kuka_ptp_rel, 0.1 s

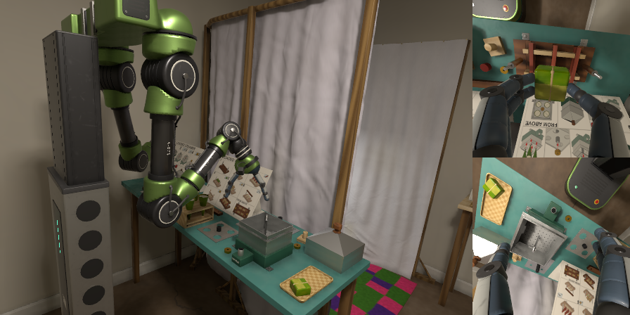R joints -7 -11 143 -37 -104 -135, 380 -248 1073, 5 -1 -100, -57 82 -4, 126, tips 0 -75 146, 12 74 147, -12 74 147. L joints 35 11 105 -32 -90 -133, 437 544 1002, 0 0 -100, 0 100 0, 46, tips 0 31 145, 12 -32 146, -12 -32 146. Torso joints 727. Base. Camera -298 -926 1436, 65 72 -23, 75 -66 6

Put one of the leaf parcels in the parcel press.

R: PTP_REL {A1 0.06, A2 -0.01, A3 0.00, A4 0.04, A5 0.03, A6 -0.02}
L: GRIP(31.3)
SET_base({forward 0.0, left 12.6, turn_left -0.03})
